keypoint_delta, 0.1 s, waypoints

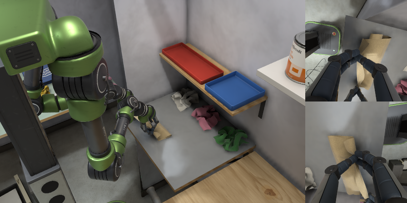R -77 1047 1027, 12 99 7, -85 14 -50, 0, tips 0 -5 145, 12 5 147, -12 5 147. L -187 1040 1148, 11 99 7, 81 -13 58, 0, tips 0 4 145, 12 0 145, -12 -4 147. Base. Camera 1997, -4 64 77, 100 7 0

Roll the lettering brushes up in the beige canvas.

R498514500504500501496501497t500520488i500482491m500483491 L498519498498501499498501499t500479488i500514492m500519490 B500500500
